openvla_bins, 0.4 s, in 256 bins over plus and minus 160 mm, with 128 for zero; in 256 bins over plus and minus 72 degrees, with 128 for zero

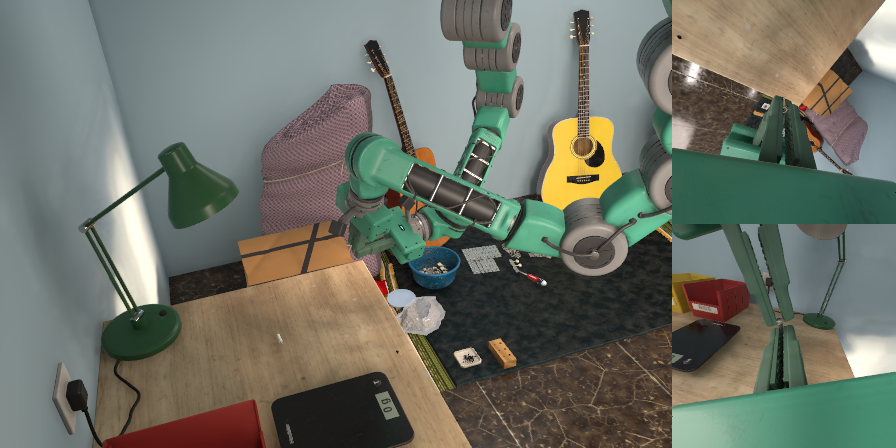R 31 57 1208, -89 31 -34, -45 -72 54, 4. L 39 44 1199, -10 63 77, -59 -66 46, 6. Base. Camera 1721, -9 -85 -52

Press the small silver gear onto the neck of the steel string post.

128 128 128 128 128 128 1 128 123 121 128 128 128 20 128 128 128
